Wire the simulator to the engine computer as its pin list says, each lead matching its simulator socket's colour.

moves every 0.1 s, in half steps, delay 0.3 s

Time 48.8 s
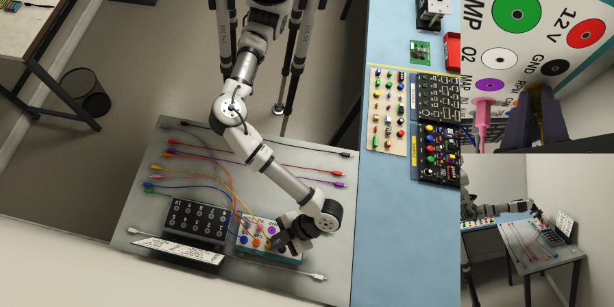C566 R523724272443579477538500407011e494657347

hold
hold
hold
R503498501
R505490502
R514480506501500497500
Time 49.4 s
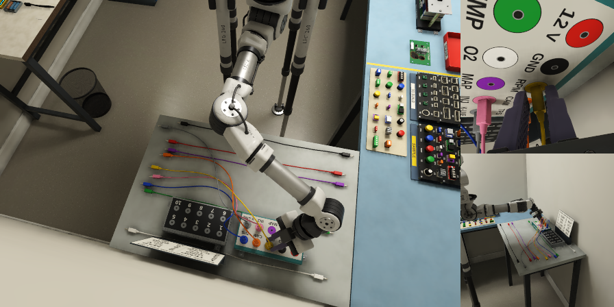C566 R523724272443579477538500407019e495657347

R522470513502502495500
R534470523502504486500
R547476535501508475500
R557486545502512463500
R565494553504514455500e462524514
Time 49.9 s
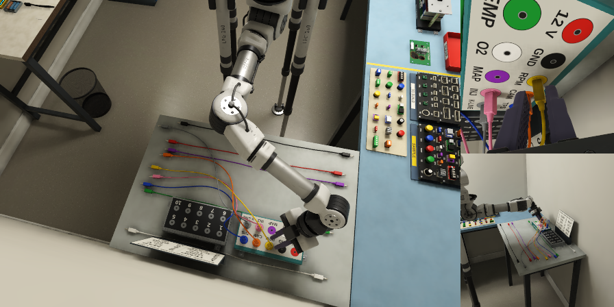C566 R528718275447582478537499407019e494654347

R567498558506516450500e456538520
R568500560505516448500
R569498557505516448500
R568502555505516448500
R565504553505516448500
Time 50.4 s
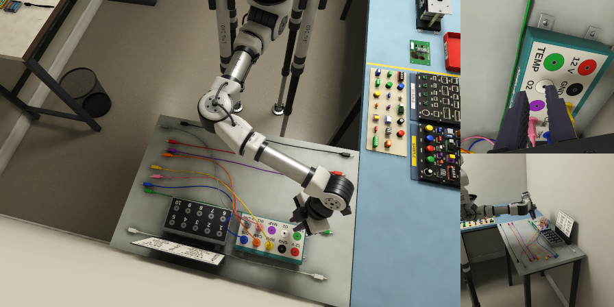C566 R543716287476596484524490403019e487658350

R560506553505514448500
R560508553506514450500
R559508551506516450500
R559510551505516448500
R557510550503514449500
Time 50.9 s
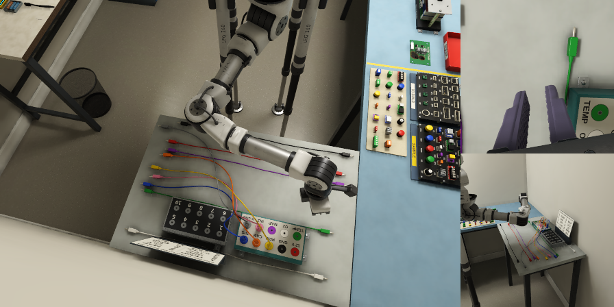C566 R560716301521597488505487401019e476672357

R553514547505514453500
R549524545504514455500e497602564
R545532540503512461500e506602569
R539538537503510465500e510590569
R531534529503508474500e513566561
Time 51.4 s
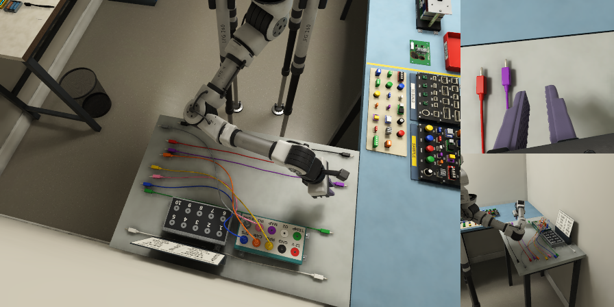C566 R575719314559579486486493401019e470694371

R522528520502504481500e511548544
R513516512501502488500e508526525
Re503510510
hold
hold
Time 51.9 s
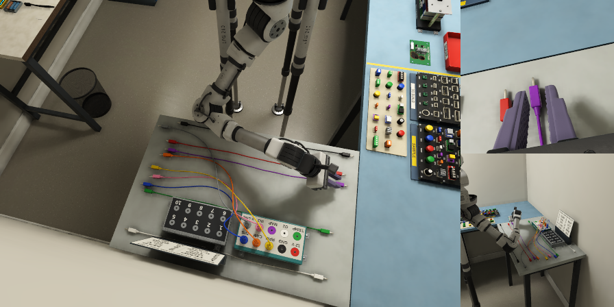C566 R583727322576562483478500402019e472715387

R509508500
R516516501
R519524502
R513526500
R509522500
R504516500
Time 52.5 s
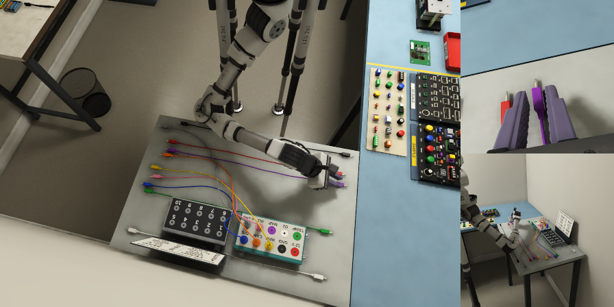C566 R585729322577561482478500403019e474717388

R503510501
hold
hold
R500506500501498502481
hold
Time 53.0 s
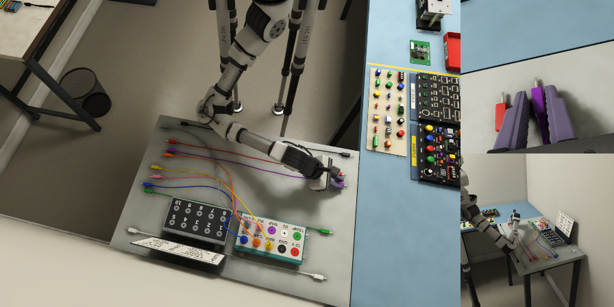C566 R587734322577561482478500403019e475719389

hold
hold
hold
hold
hold
hold
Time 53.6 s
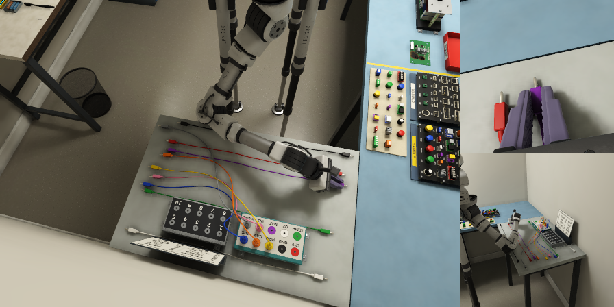C566 R587734322577561482478499402011e475718388

R497498499503500505500
R494488496501498511500
R484470490498494519500
R473456482497492526500
R460454473497490535500
R449460465497488542500
R438462457497484547500
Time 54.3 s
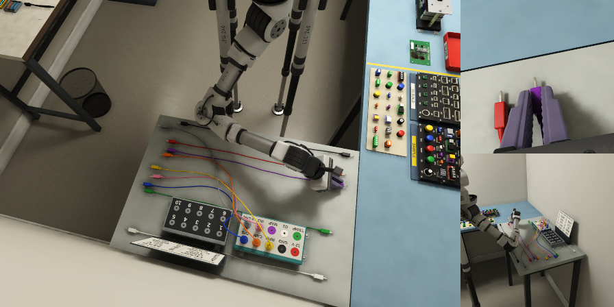C566 R585731321573567484480498402011e474714383

R430464455496484549500
R426464452495484552500
R426466452495484552500e519402450
R428472451495484552500e524416459
R427484454495484552500
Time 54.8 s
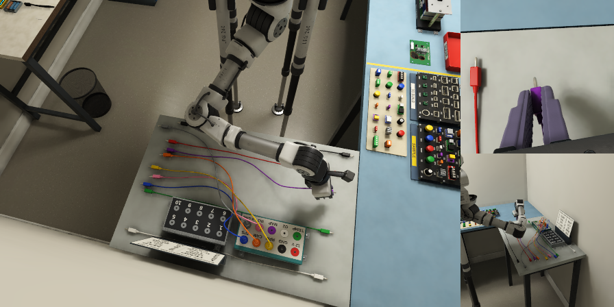C566 R571720312544589489495490401011e472688365

R427496454495484552500
R430506455495486552500
R430510455493486553500
R430510455495484552500
R433508456497484551500
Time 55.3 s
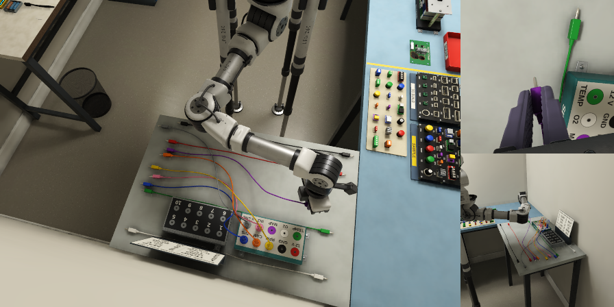C566 R552715299500599488515488402011e478666355

R437508460495486547500
R443508466496488540500
R449508474496490531500
R462508483497494521500
R478506491498496514500
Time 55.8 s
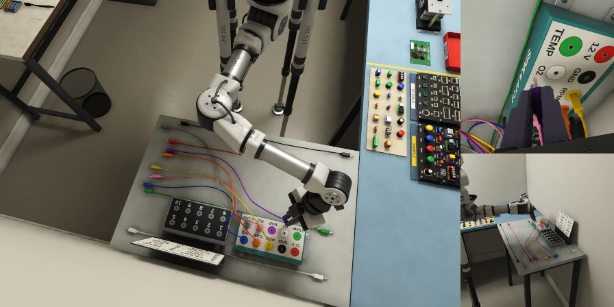C566 R534717288458589481532495405011e486655350

R491504496
hold
R500500500
hold
hold
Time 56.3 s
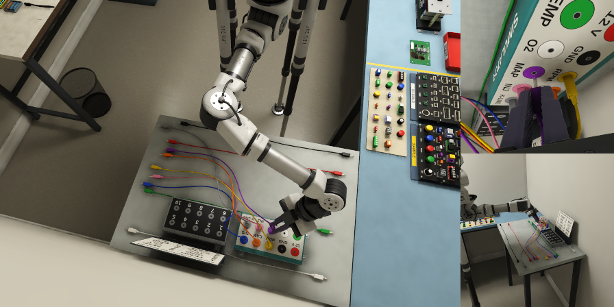C566 R526719284443579477538500407011e489653349

R501506502
R501510502
R503514501
R502516499e500514500
R500526500e499520498
R501536502e504522498
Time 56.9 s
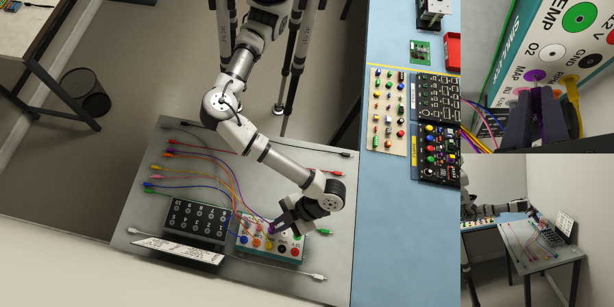C566 R526721284443579477538500407011e489654349

R501534502e504520498
R501528502
R501514502
R501500502
R501496502
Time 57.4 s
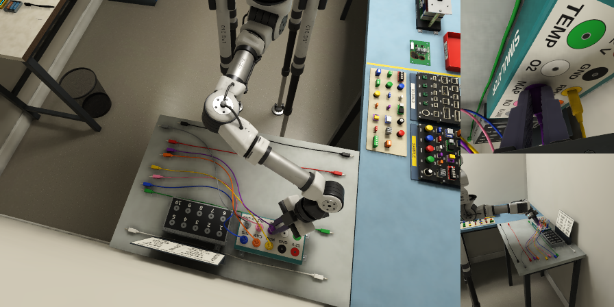C566 R526725284442578476538499407011e490657348

hold
hold
R501496502500500500510
R501496502500500500508
hold
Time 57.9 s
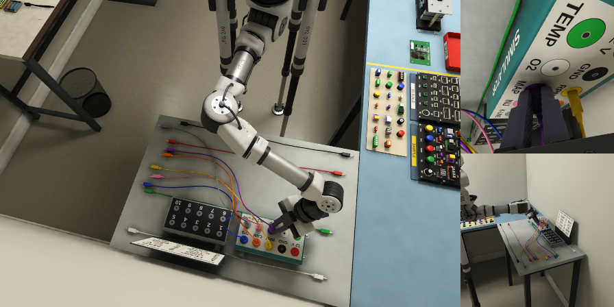C566 R526725284443579477538500407011e489657349

hold
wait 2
R503496501
R507490501
R515480508501500497500
R526468516500502496500
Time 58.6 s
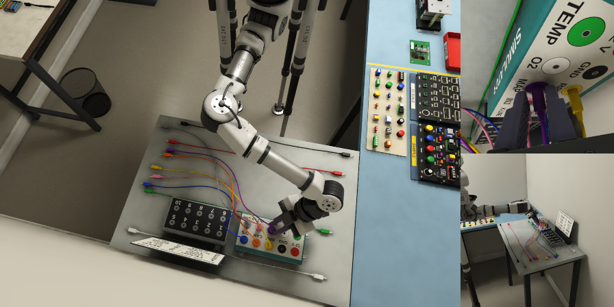C566 R526724284443579477538500407019e489656349

R538468530500504487500e499464503
R555476546502508472500e489472505
R565486561504512460500
R572494571505516453500
R575500577504518451500
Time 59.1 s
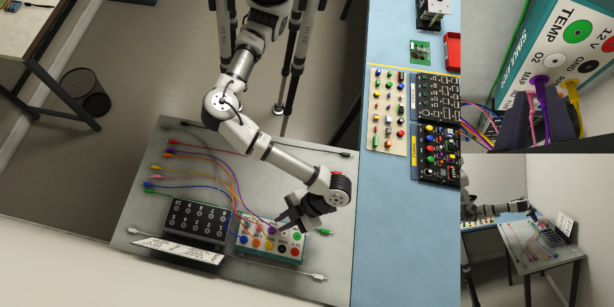C566 R533718289449583478536497407019e488651349

R580498578505518448500
R580498578504516446500
R576500576504516446500
R573506573504516446500
R569508570505518448500
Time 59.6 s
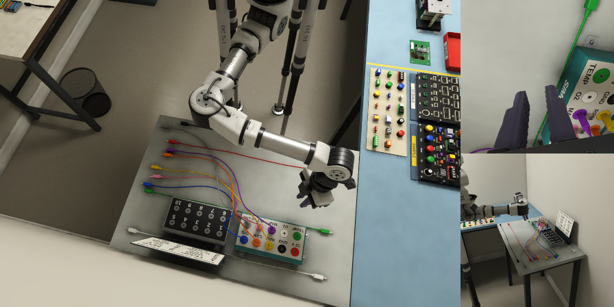C566 R550716306482597485521489403019e480657353

R568508569505518448500e470592542
R566510570504516446500e470596551
R566510568502516447500e475598557
R562510565503516449500e485600564
R558516562505514453500
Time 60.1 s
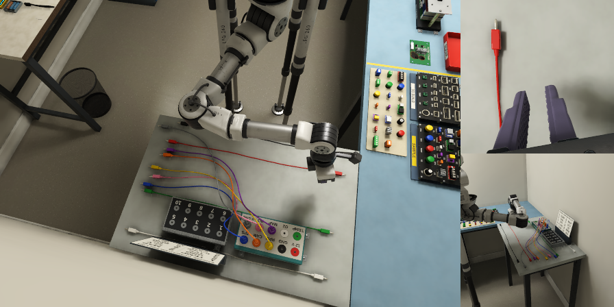C566 R571717327531594487497487401019e469680365

R553524556503512458500
R548532550502510463500
R540538545503510470500
R531534536502508477500
R522524525501506484500
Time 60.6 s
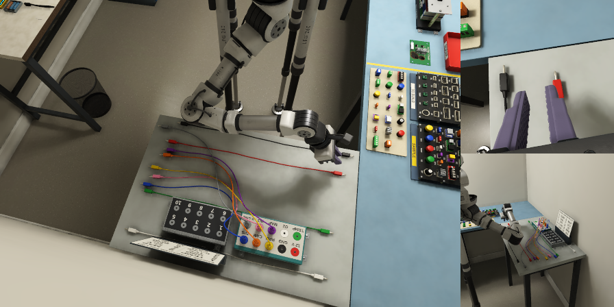C566 R585720341563576483481494402019e466701379

R513514513502502490500
R505506506
hold
R500500500500500500500
hold
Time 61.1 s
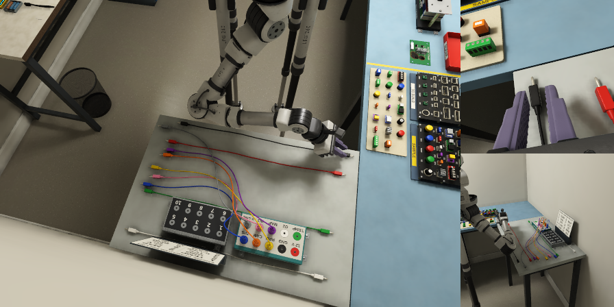C566 R593727349576562480474500403019e468715393

R504504500
R512512501500498500500
R519520502
R518526500500498500500
R512524501
R506520499
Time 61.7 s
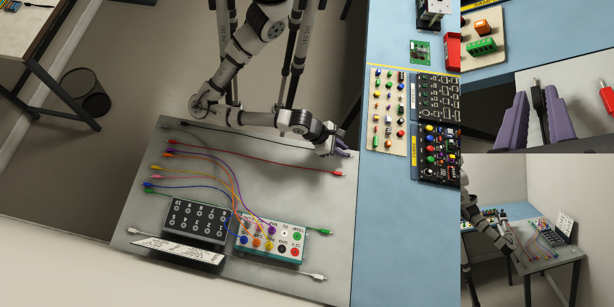C566 R595729350576562481475500403019e469717393

R502514499
hold
R500506500
hold
R500506500501498502481
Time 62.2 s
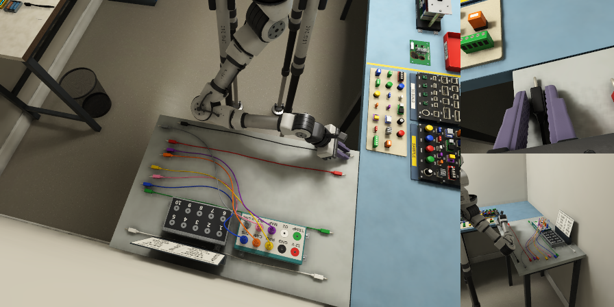C566 R597734349577561481476500403019e471718393

hold
R500506500501500502500
hold
hold
hold
hold
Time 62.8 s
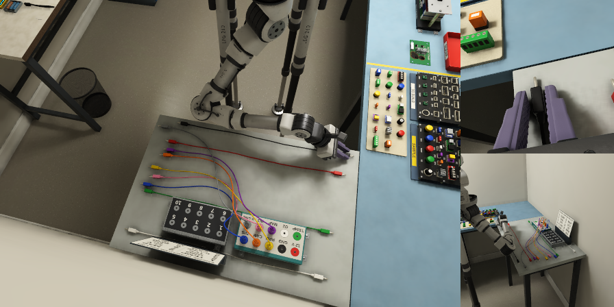C566 R597734349577561481476499403013e470718393

hold
R498498496501498506500
R493488490501496511500
R485472479500494518500
R474460466499494525500
R460456448497490533500
R450460431495488538500e504408415
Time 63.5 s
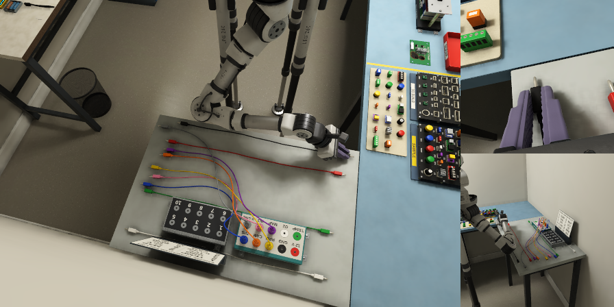C566 R596733348575564482478499403011e471716390

R440462416496486545500e508398418
R433464406497486548500
R428464402496486549500
R427466400496484549500
R425472401496484549500
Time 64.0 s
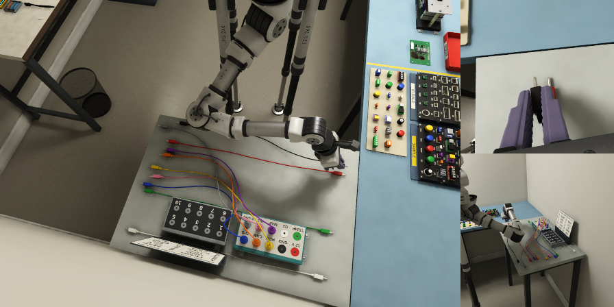C566 R585723334553584486489491401011e472695369

R425480401495484552500
R424492399495484552500
R424504399494484555500e554442466
R422510398494484555500
R424512399494484555500
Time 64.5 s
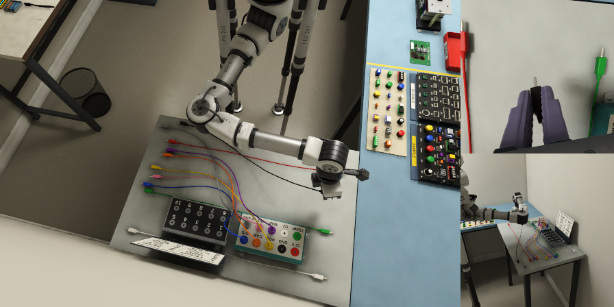C566 R564714305508599488511487401011e482663352

R424512402493484553500
R426512412495484552500
R434512430496486545500
R443512450496488536500
R459512472497492524500
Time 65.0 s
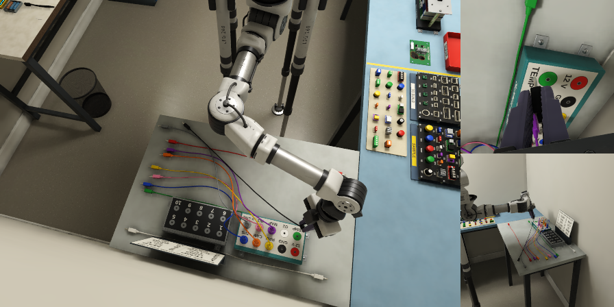C566 R544717279463591483530494405011e498654345

R473510487498494514500
R488506495499496507500
hold
hold
hold
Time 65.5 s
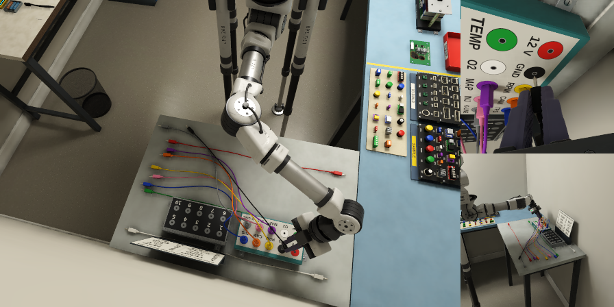C566 R533719270444580477538500407011e503653344

hold
R498508501
R498512501
R498516501
R500516500
R500526500
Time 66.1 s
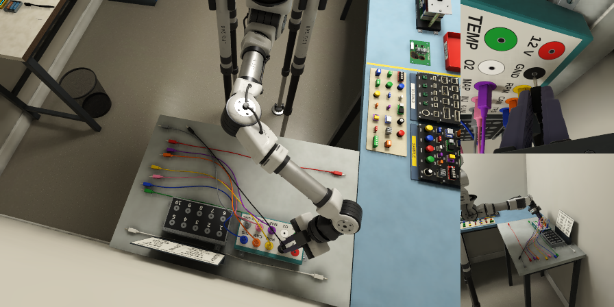C566 R533720270444579477538500408011e503653344

R498538501
R498538501
R498534501502500499500
R498516501
R499502503
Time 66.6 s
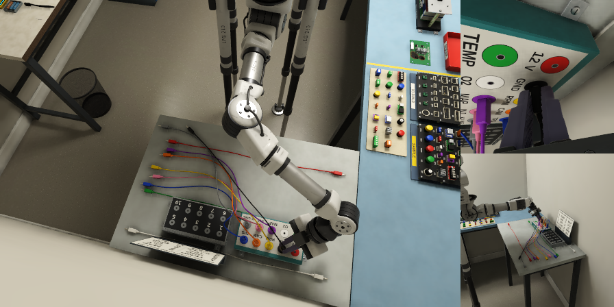C566 R533724270443579476538499408011e504656344

R499500503
hold
hold
R498498501502500499510
R499498503502500499508
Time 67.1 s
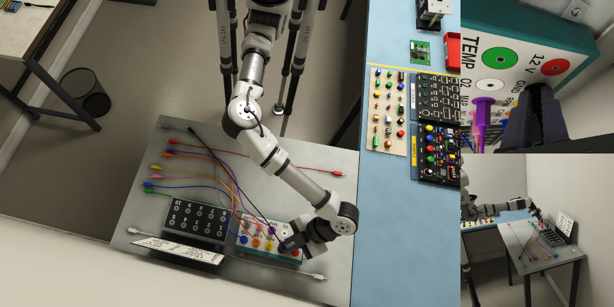C566 R533724269443579476538500408011e504656344

hold
hold
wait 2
R502498499
R505490502
R513480503499502498500
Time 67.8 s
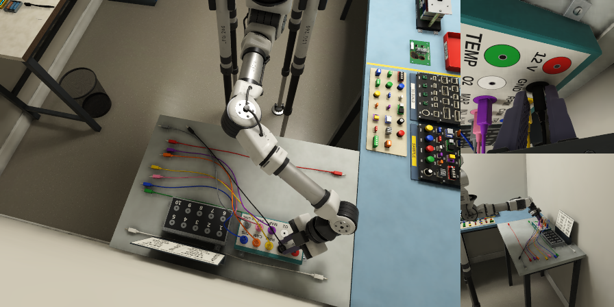C566 R532724270444579477538500408019e503656344

R521470505500502496500
R525470501501506488500e504498498
R526476494500510478500e500502500
R524488486500516469503e496506500
R527494478500518460500
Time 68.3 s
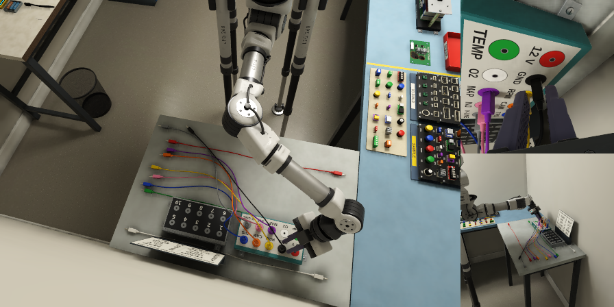C566 R536719270445581477537499407019e504654344

R527494473501520453500
R528500475501522453500
R529500472501522453500
R528504475501522453500
R526510476501522453500
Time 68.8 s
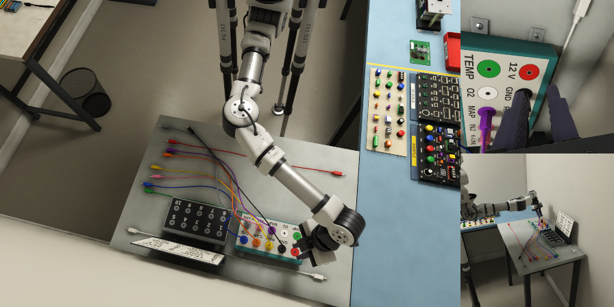C566 R543716265473595484520490403022e503656344

R523516475501520453500
R521520476501520453500
R522518478498522452500
R524518477498522452500
R521520476501522453500
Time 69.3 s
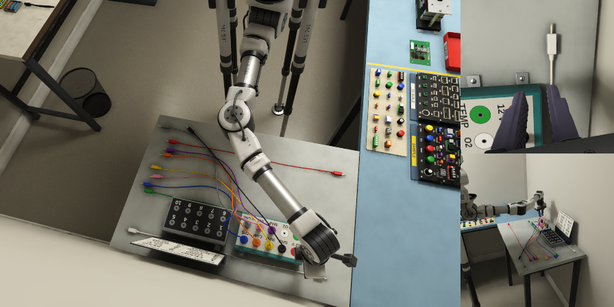C566 R550718258513598487495487401022e500663345

R521526476502520454500
R520530478501518457500
R518528482500516464500
R512522487499512476500
R505512493499506485500e496528506
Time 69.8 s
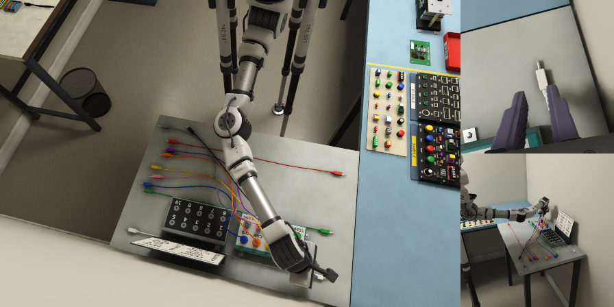C566 R555724252550585481471495404022e497675348

R501506497499502494500
hold
hold
R500500500
R504506498
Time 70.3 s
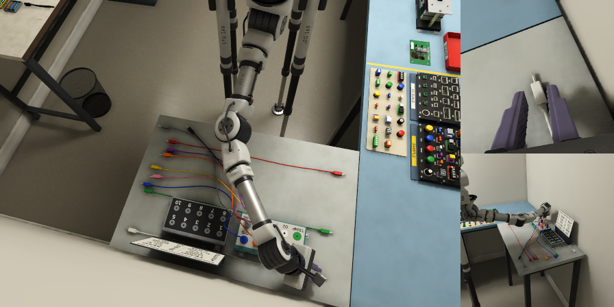C566 R557728249561575477464500407022e497684350

R510512497
R514518497500502500500
R513524498
R508526498
R504522498
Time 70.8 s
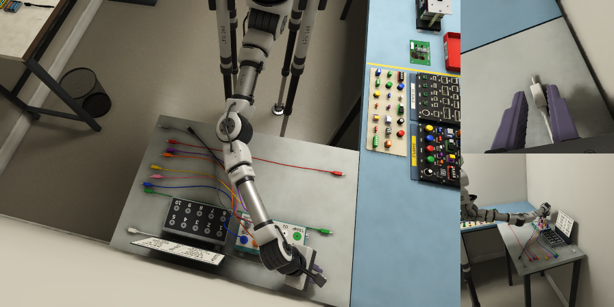C566 R558729249561576477464500407022e498684350

R502514499
hold
hold
R502504499500500500478
hold
